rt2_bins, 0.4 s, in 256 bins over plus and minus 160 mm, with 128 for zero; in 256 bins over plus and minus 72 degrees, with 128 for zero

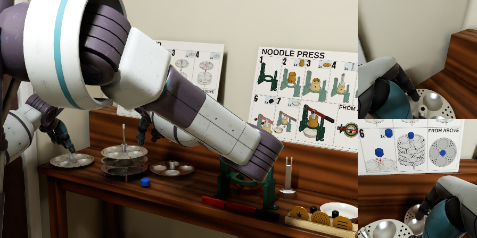R 742 -49 137, 27 44 -86, 85 -53 -1, 18, tips 22 31 153, 23 85 155, 9 54 90. L 773 275 73, 41 -32 -85, -62 -79 0, 18, tips 21 -31 153, 23 -85 155, 9 -54 93. Base. Camera -841 -627 625, 93 28 -24, 29 -96 1

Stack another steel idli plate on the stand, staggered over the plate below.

0 167 86 98 131 126 116 215 128 128 128 128 128 128 128 129 129 128 128 128 128 128 128 215 128 128 128 128 128 128 128 128 128 128 128 128
